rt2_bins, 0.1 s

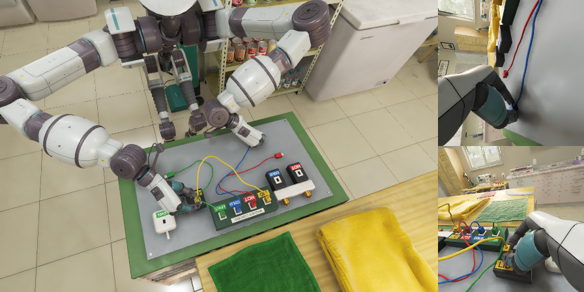R 814 -133 56, 8 66 -75, 100 -8 3, 1, tips 28 44 152, 28 76 155, 9 56 79. L 630 215 27, -29 67 -68, -91 -40 -1, 5, tips 22 -40 153, 24 -74 155, 9 -55 79. Base. Camera 1080 -190 840, -48 24 -85, 37 93 5

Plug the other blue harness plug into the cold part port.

0 128 128 128 128 128 128 255 128 128 128 128 128 128 128 128 128 128 128 128 128 128 128 255 127 128 128 128 128 128 128 128 128 128 128 128
